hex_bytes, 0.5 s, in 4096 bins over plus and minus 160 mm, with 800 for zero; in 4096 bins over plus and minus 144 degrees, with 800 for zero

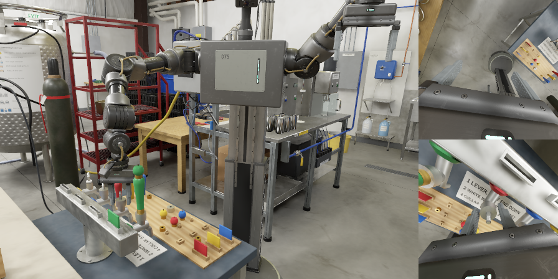R -293 461 894, 0 100 0, -100 0 -4, 42. L 391 -16 773, 0 100 0, -95 0 31, 110. Base. Camera 655, 0 26 97, 100 -1 0

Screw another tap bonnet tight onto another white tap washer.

8088017FE8017FD57AFAD800800800800800800000800800800
